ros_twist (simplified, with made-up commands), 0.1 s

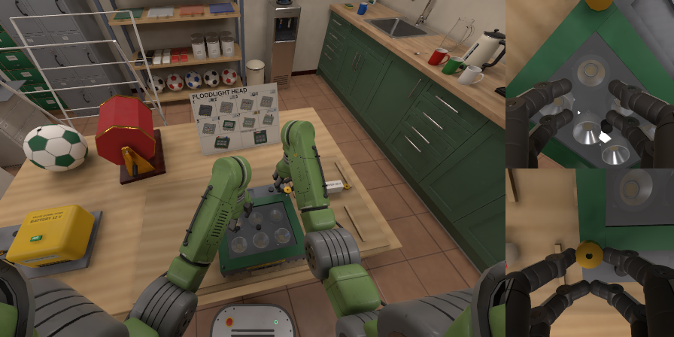R 537 -125 145, 0 0 -100, -20 98 0, 22, tips 18 -19 147, 18 19 147, -18 7 143, -18 -7 143. L 404 51 147, 0 0 -100, 83 -55 0, 36, tips 19 26 146, 18 -26 147, -18 -26 147, -18 26 147. Base. Head 0 52. Camera 109 0 790, 62 0 -79, 0 -100 0

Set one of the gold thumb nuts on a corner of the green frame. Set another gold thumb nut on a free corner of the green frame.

right_twist: {linear: {x: 0.000, y: -0.011, z: -0.028}, angular: {x: 0.00, y: 0.00, z: 0.00}}
right_gripper: {position: 0.007}
right_thumb: {thumb_x: 0.000, thumb_y: 0.000, thumb_z: 0.000}
right_index: {index_x: 0.000, index_y: 0.000, index_z: 0.000}
right_middle: {middle_x: 0.000, middle_y: 0.000, middle_z: 0.000}
right_ring: {ring_x: 0.000, ring_y: 0.000, ring_z: 0.000}
left_twist: {linear: {x: 0.000, y: 0.000, z: 0.000}, angular: {x: 0.00, y: 0.00, z: 0.00}}
left_gripper: {position: 0.036}
left_thumb: {thumb_x: 0.000, thumb_y: 0.000, thumb_z: 0.000}
left_index: {index_x: 0.000, index_y: 0.000, index_z: 0.000}
left_middle: {middle_x: 0.000, middle_y: 0.000, middle_z: 0.000}
left_ring: {ring_x: 0.000, ring_y: 0.000, ring_z: 0.000}
cmd_vel: {linear: {x: 0.000, y: 0.000}, angular: {z: 0.00}}
head: {pan: 0.00, tilt: 0.00}
